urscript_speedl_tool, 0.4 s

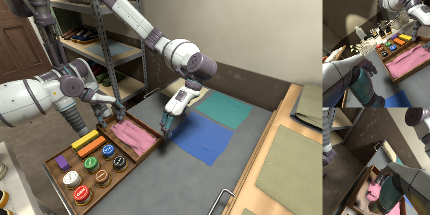R -256 546 558, 18 94 -28, 69 9 72, 62, tips 21 17 153, 29 99 155, 6 100 154. L 47 471 449, 0 100 -2, 66 1 75, 80, tips 21 -8 153, 30 -108 155, 6 -108 154. Base. Camera 606, -1 64 77, 100 2 0

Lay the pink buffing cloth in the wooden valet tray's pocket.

speedl(in_tool([0.013, 0.002, 0.034, 0.00, 0.00, 0.00]), a=5) # right
rq_move(122) # right
set_thumb([0.000, 0.000, 0.000]) # right
set_index([0.000, 0.000, 0.000]) # right
set_middle([0.000, 0.000, 0.000]) # right
speedl(in_tool([0.000, 0.000, 0.000, 0.00, 0.00, 0.00]), a=5) # left
rq_move(84) # left
set_thumb([0.000, 0.000, 0.000]) # left
set_index([0.000, 0.000, 0.000]) # left
set_middle([0.000, 0.000, 0.000]) # left
set_base([0.000, 0.000, 0.000])
